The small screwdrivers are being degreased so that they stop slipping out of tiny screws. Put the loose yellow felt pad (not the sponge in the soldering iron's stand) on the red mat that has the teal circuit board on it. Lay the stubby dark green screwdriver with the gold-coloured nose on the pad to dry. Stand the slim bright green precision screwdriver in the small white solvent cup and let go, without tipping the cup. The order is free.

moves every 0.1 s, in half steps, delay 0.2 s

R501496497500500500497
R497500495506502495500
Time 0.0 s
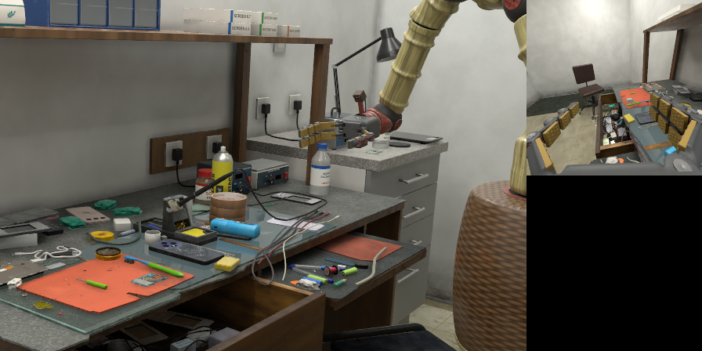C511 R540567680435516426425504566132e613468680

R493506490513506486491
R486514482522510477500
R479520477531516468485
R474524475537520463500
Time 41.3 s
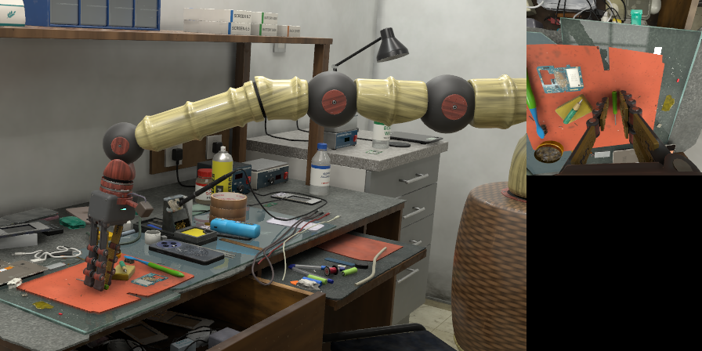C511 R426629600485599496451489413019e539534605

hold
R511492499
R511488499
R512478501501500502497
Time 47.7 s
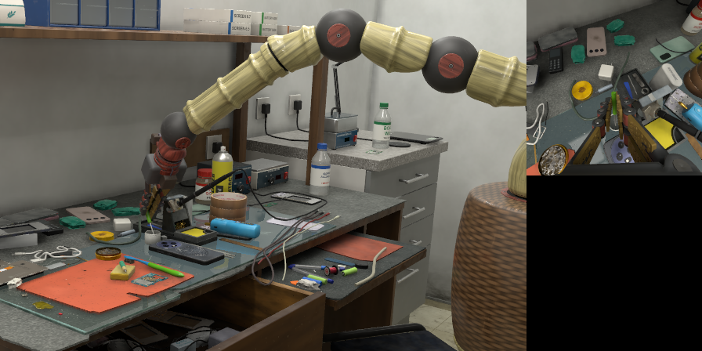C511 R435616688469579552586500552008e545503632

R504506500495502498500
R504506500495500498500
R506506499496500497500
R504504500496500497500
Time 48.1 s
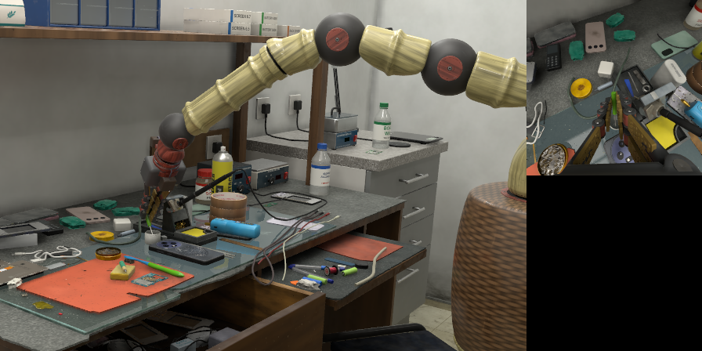C511 R436618688470582549586500551008e544506633

R504504498
R504504500
R504504500
R504502500
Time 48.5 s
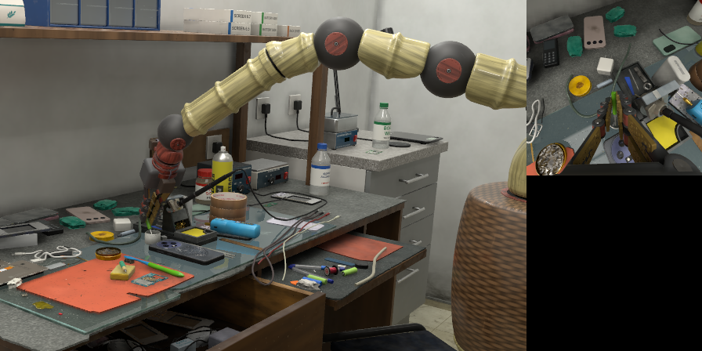C511 R435620688471583548586500551008e544508633

R504502500
R504494500
hold
hold
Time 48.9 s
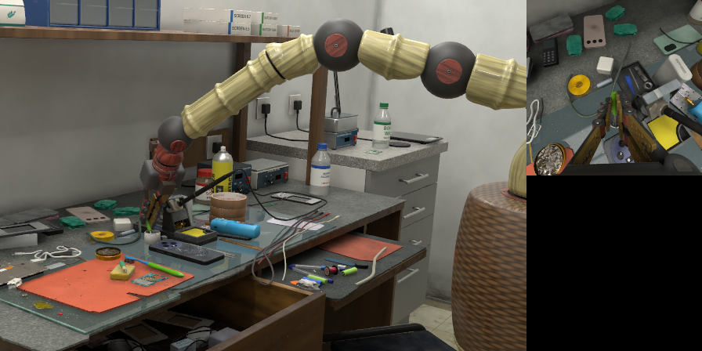C511 R436620688471583548586500551008e544508633

R504496500
hold
hold
hold
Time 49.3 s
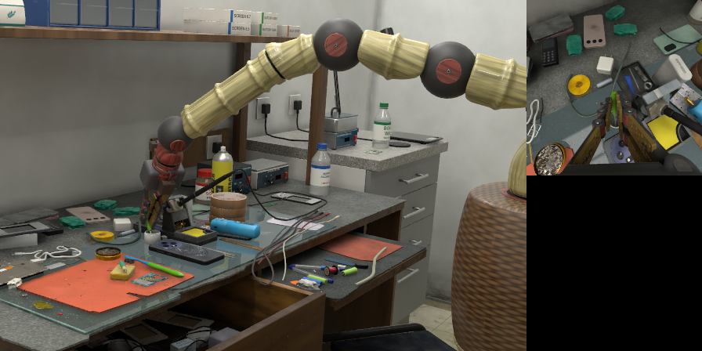C511 R435620688471583548586500551008e544508633

hold
hold
hold
hold
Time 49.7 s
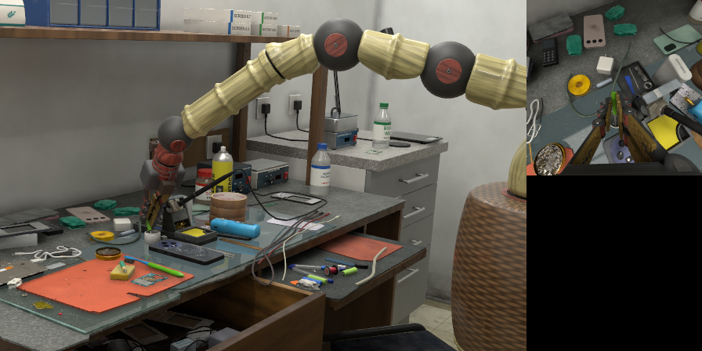C511 R436620688471583548586500551008e544508633

hold
hold
hold
hold
